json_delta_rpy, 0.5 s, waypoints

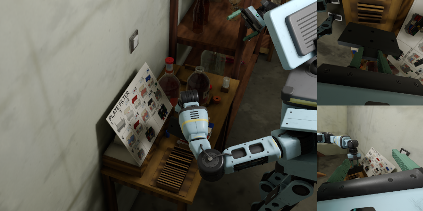R 393 -169 577, 47 88 -7, 81 -40 43, 110. L 474 161 249, 9 -27 -96, 99 -5 11, 35. Base. Camera 67 1290 1544, 31 -64 -71, -90 -44 0

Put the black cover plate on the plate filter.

{"right": {"position": {"x": 0.0, "y": 0.0, "z": 0.5}}, "left": {"position": {"x": -22.0, "y": -38.0, "z": -31.3}, "rotation": {"roll": 24.2, "pitch": -13.5, "yaw": -23.3}, "grip": 0.23}, "base": {"forward": 0.1, "left": 0.0, "turn_left": 0.0}}
